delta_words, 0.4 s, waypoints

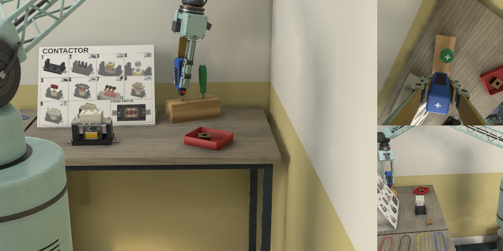R -33 487 2018, -16 98 -7, 38 0 -92, 41. Base. Camera 637, -1 31 95, 100 2 0

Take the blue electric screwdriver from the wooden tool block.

R up 41 tipaway 0 close 16 B500500500
